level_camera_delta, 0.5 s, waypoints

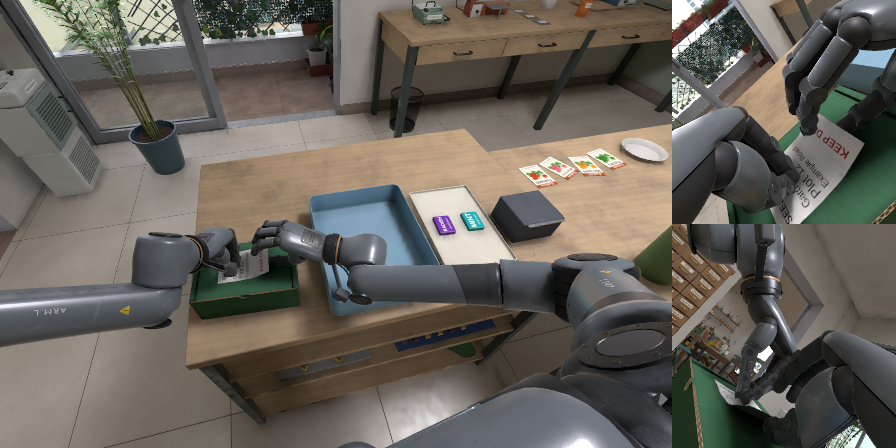R -152 541 392, -78 60 16, -59 -80 12, 26, tips 17 24 123, 25 67 125, 6 67 124, -14 67 121. L -224 560 378, 5 100 6, -3 6 -100, 0, tips 15 -43 122, 24 -49 124, 6 -49 123, -13 -51 121. Base. Head -21 49. Camera 1437, 0 75 66, 100 0 0

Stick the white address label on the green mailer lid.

R536493506498500490498t501502500i500499499m500499500r500500500 L499511497498500500500t506472486i499516492m500508496r500500500 B500500500 E501500
